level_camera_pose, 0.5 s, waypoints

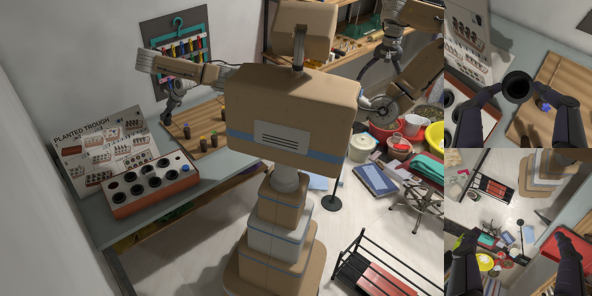R 568 660 1102, 0 100 0, -90 0 44, 126, tips 0 -74 146, 0 74 147. L -324 921 1311, -50 84 21, 40 1 92, 51, tips 0 33 146, 0 -34 146. Base. Camera 1127, -4 66 75, 100 5 0
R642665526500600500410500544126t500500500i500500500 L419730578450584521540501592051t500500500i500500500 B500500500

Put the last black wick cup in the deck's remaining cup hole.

L393726543447584489481501598036t500487497i500520495
